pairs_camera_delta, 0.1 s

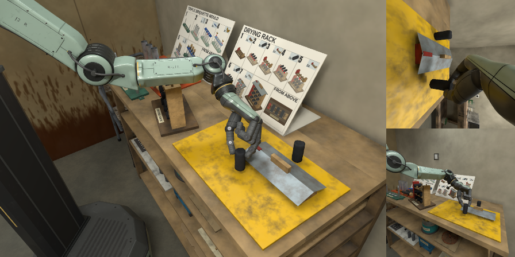R 137 64 808, -20 98 -6, 92 16 -37, 12, tips 20 35 148, 20 80 150, 8 52 78, -14 50 70. Base. Camera 656, -9 -79 -61

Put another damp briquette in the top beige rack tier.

position x=-11 y=-40 z=+6 rotation rx=+4.0 ry=+4.1 rz=-2.2 grip=-12 thumb thumb_x=+2 thumb_y=+14 thumb_z=-4 index index_x=+2 index_y=-15 index_z=-4 middle middle_x=+0 middle_y=+1 middle_z=-1 ring ring_x=+0 ring_y=+1 ring_z=-2 | base forward=+0 left=+0 turn_left=+0.0
